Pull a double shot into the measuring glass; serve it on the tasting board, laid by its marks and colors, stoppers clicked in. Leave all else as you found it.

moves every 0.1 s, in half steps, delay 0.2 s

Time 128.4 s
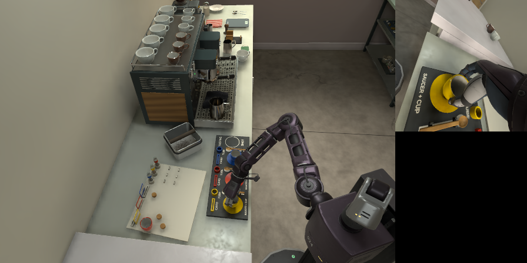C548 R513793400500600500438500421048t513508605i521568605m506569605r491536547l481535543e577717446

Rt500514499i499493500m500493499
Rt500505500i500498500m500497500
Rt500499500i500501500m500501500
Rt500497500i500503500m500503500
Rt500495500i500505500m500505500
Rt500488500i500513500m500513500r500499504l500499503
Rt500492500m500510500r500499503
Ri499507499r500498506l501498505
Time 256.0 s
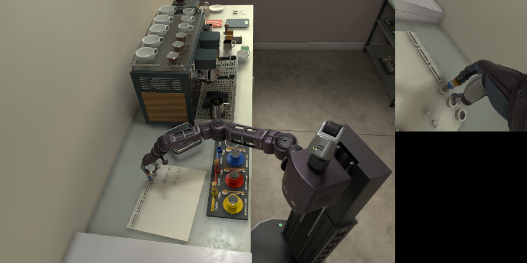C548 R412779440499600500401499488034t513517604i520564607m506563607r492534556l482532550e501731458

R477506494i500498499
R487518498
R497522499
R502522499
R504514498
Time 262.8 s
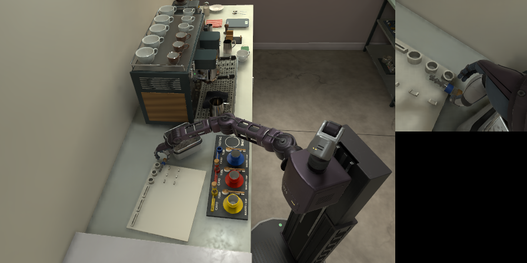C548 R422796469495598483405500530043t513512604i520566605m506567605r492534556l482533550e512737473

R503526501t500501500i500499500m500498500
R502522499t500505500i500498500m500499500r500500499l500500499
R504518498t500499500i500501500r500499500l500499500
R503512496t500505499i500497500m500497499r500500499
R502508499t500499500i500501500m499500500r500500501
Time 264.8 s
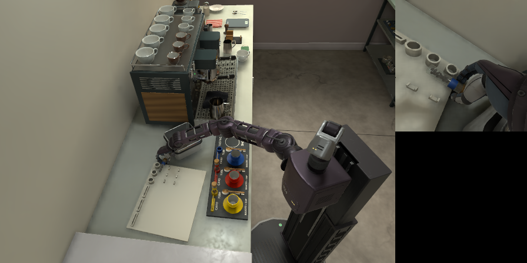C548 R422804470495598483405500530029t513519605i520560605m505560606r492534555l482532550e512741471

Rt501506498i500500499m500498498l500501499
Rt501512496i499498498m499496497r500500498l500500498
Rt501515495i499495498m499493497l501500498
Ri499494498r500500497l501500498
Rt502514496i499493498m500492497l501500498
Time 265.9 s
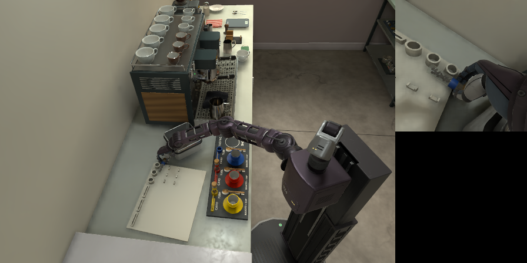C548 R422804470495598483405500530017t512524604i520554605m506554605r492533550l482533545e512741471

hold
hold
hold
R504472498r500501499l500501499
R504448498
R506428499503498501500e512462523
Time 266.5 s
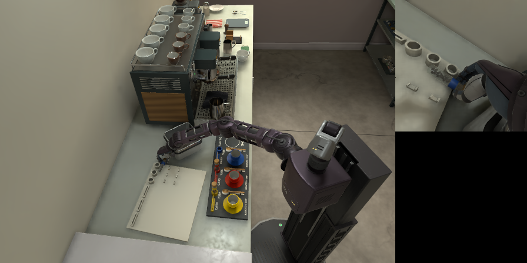C548 R422802470495598483405500530018t512524604i520554605m505554605r492534548l482534543e512740472

R513420500505496502500
R525418500512492505500t501512497i499495499r499501499
R535422502518486509500t501513497i499494499m500494498
R545438503524482510500t501515496i499493498
R552456504526480511500t501514496m500493498
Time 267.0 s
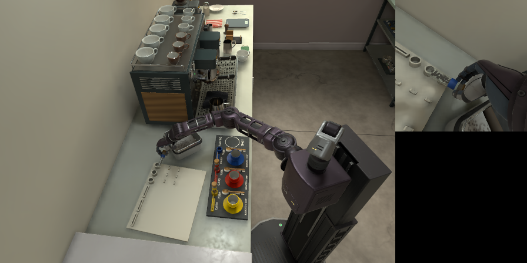C548 R427782471491599492403494524017t513525604i520555605m505554605r491536547l482535543e519730480

R556472504527478513500
R556484504530478514500
R554492503529478512500
R555496505527478513500
R556498504527478513500
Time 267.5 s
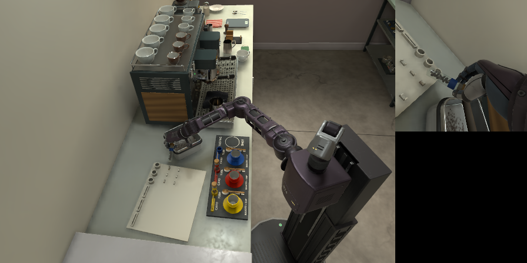C548 R440775473479597515402479501017t513525604i520554605m506554605r491536547l482535543e534726490

R556500504529480512500
R555500505529480512500
R555502505527478513500
R555500505529478512500
R555500505529478512500
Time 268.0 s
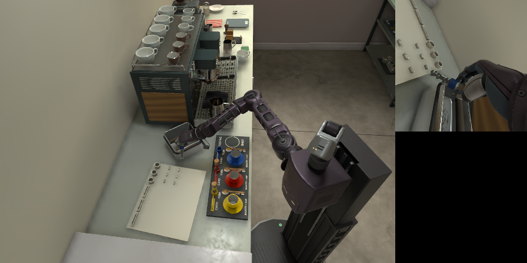C548 R454775476463587533408470476017t513525604i520554605m506554605r491536547l482535543e548721496

R555500505530478514500
R556502507530478514500e557492508
R554502508529480512500
R554502508529480512500
R554502508529478512500t500512497i500495499m499494498
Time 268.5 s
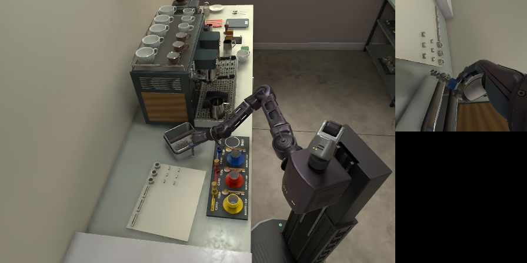C548 R468775478446570546419470450017t513525604i520554605m506554605r491536547l482535543e562718498

R553500506528478515500t500509497i500496499m499495498
R552500509530478514500
R554500508530478514500t501511497i499495499
R554500508529478512500t501513496i499494498m500494497
R551500507529478512500t500510498i499496499m500496499
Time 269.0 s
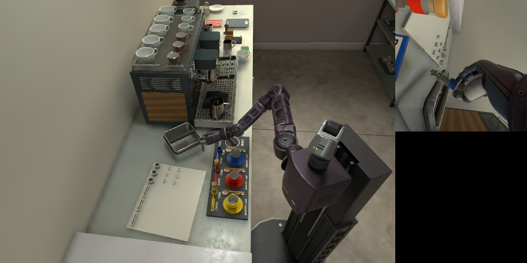C548 R482775481429550550434477428017t512524604i520554605m505554605r491536547l482535543e580719497

R551502507530478514500t500511497m500495498
R550506510530480514500t501512497i500495499
R550510510529480512500t501511497i500495499
R549512508529478512500t501512497m499494498
R539516502524480510500t501510497m499495498
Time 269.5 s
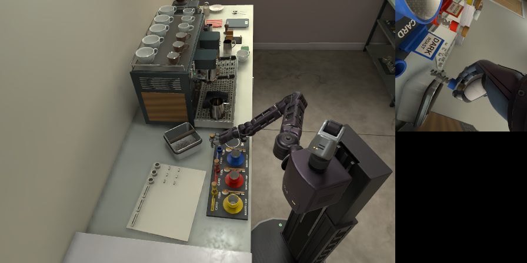C548 R496775484415528545451491413017t512525604i520554605m506554605r491536547l482535543e598725492

R528518501517486507500t501512497i499495498m500494498
R513512500509494504500t501510497m500495498
R504504498
Ri500496499
R498498496502500499500
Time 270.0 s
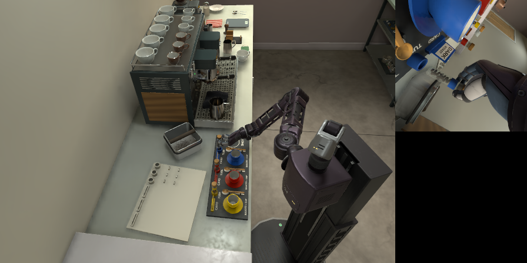C548 R502778485410517539460500408017t512525604i520554605m505554605r491536547l482535543e597721492

hold
R499498498
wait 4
R498500496
R495500496
R494500497
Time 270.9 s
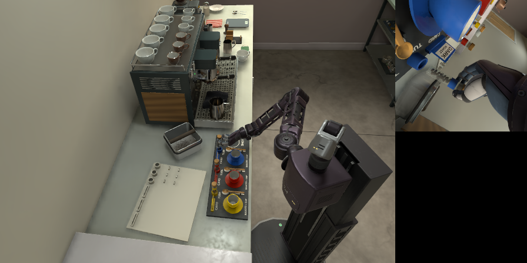C548 R502778485410517539460500408017t513525604i520555605m505554605r491536547l482535543e597720492

R496500497e502508499
hold
hold
hold
R499504498499500498500
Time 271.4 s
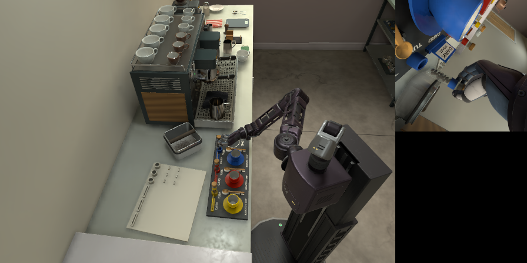C548 R502778485410517539460500408017t513525604i520555605m505554605r491536547l482535543e597721492

R501508497
R501510497498500496500
R501510497
R498512496
R498512496
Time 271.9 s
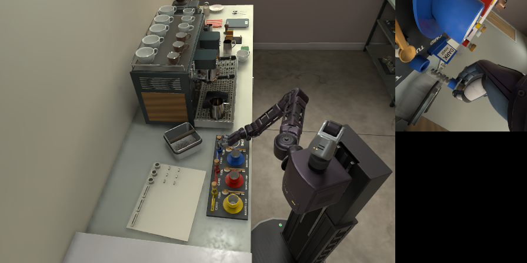C548 R502780485410519539460500408017t513525604i520555605m505554605r491536547l482535543e596722493

R498510496
R499510498t500511497i499494498
R499498498t501512497m500494498
Rt502513496i499493498
hold
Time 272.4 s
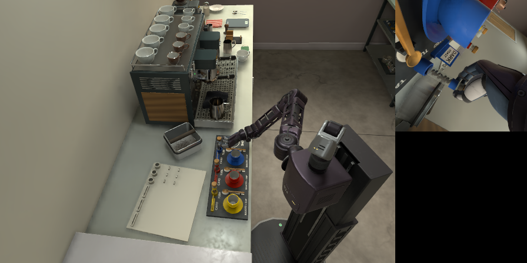C548 R502782484410519539460500408017t511525604i520554605m505554605r491536547l482535543e595723493

hold
hold
hold
hold
hold
hold
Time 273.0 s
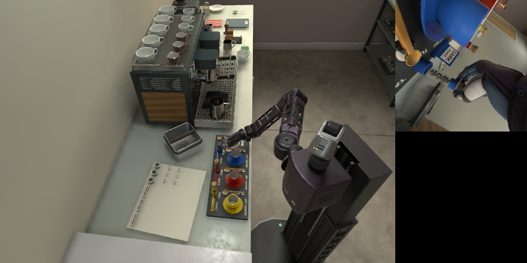C548 R502782485410519539460500408017t512525604i520554605m506554605r491536547l482535543e596722493

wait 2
R498496496498500492500
R498496496496500484500
R498498496495500487500
R499500498
R499500498
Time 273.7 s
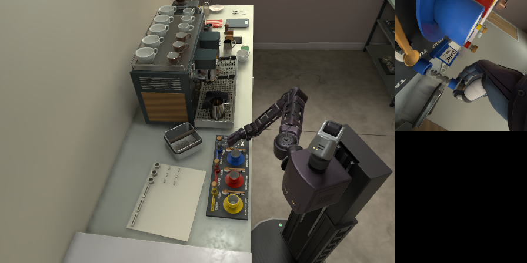C548 R502782485411526538460501408017t512525604i520554605m506554605r491536547l482535543e595719493

Rt503513496m499493497
hold
hold
hold
hold
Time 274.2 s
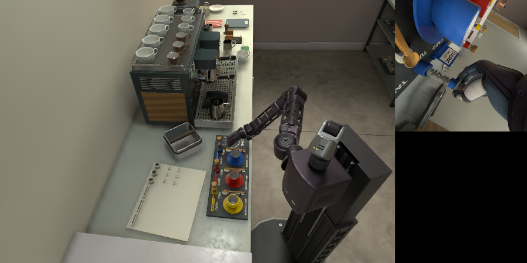C548 R502782485412527538460500408017t513525604i520554605m505554605r491536547l482535543e594719493

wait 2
R500500500
R502504499
R501506497
R498508496t501514496m500494498
R498510496
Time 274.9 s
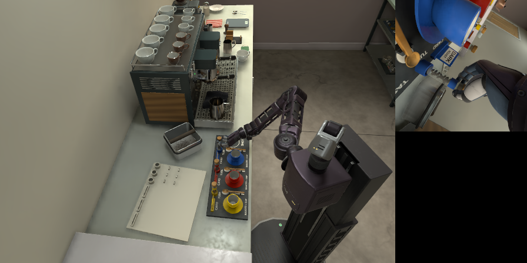C548 R503782485412527538460500408017t513525604i520554605m505554605r491536547l482535543e594719493

R498512496
R498512496
R499510498
R499508498
R499508498
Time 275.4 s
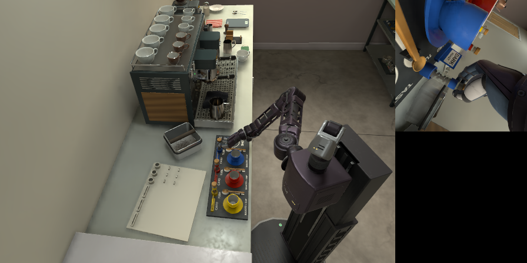C548 R502785485412527538460500408017t513525604i520554605m506554605r491536547l482535543e593721494

R498508496
hold
R499502498
R499502498
hold
